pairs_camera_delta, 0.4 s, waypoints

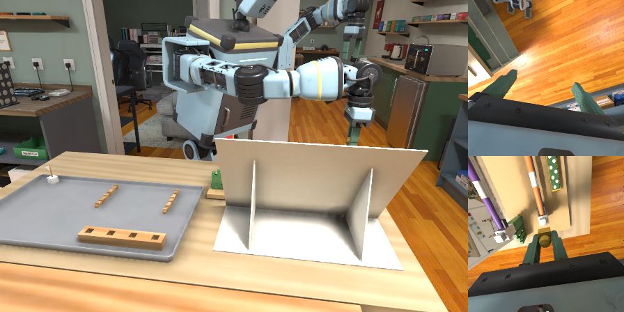R 355 -34 899, -2 92 40, 13 -39 91, 22. L 524 -450 1333, -1 92 40, 68 -28 68, 110. Base. Camera 1339, 1 -92 -40

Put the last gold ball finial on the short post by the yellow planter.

R: position x=+1 y=+12 z=+5 rotation rx=+0.2 ry=+0.2 rz=-0.2 grip=-22 | L: position x=-1 y=+0 z=-1 | base forward=+0 left=+0 turn_left=+0.0
